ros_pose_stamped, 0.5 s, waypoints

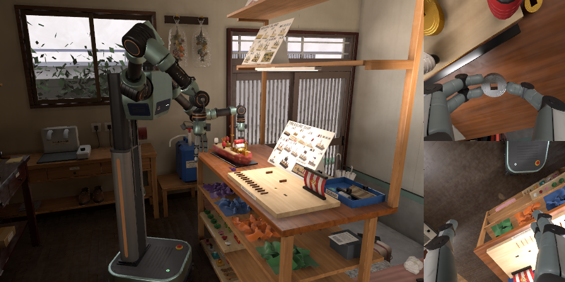R 411 -361 243, 0 0 -100, 0 100 0, 126, tips 0 -75 146, 12 74 147, -12 74 147. L 513 522 78, 3 -4 -100, -7 100 -4, 34, tips 0 27 129, 12 -25 130, -12 -24 131. Base. Camera 680 -1544 593, -18 96 -24, 98 18 -1
right_pose: {position: {x: 0.4109, y: -0.3607, z: 0.2426}, orientation: {x: 0.000, y: -1.000, z: 0.000, w: 0.001}}
right_gripper: {position: 0.1261}
right_thumb: {thumb_x: 0.0000, thumb_y: -0.0749, thumb_z: 0.1456}
right_index: {index_x: 0.0115, index_y: 0.0736, index_z: 0.1467}
right_middle: {middle_x: -0.0115, middle_y: 0.0737, middle_z: 0.1467}
left_pose: {position: {x: 0.5133, y: 0.5220, z: 0.0778}, orientation: {x: -0.033, y: 0.999, z: -0.020, w: 0.013}}
left_gripper: {position: 0.0340}
left_thumb: {thumb_x: 0.0000, thumb_y: 0.0266, thumb_z: 0.1291}
left_index: {index_x: 0.0115, index_y: -0.0246, index_z: 0.1303}
left_middle: {middle_x: -0.0115, middle_y: -0.0245, middle_z: 0.1306}
base: {forward: 0.0000, left: 0.0000, turn_left: 0.000}

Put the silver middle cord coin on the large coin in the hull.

right_pose: {position: {x: 0.4107, y: -0.3607, z: 0.2428}, orientation: {x: 0.000, y: -1.000, z: 0.000, w: 0.001}}
left_pose: {position: {x: 0.4599, y: 0.4640, z: 0.1581}, orientation: {x: 0.331, y: 0.943, z: -0.017, w: 0.018}}
left_gripper: {position: 0.0303}
left_thumb: {thumb_x: 0.0000, thumb_y: 0.0246, thumb_z: 0.1284}
left_index: {index_x: 0.0115, index_y: -0.0231, index_z: 0.1303}
left_middle: {middle_x: -0.0115, middle_y: -0.0230, middle_z: 0.1295}
base: {forward: 0.0001, left: -0.0002, turn_left: 0.000}
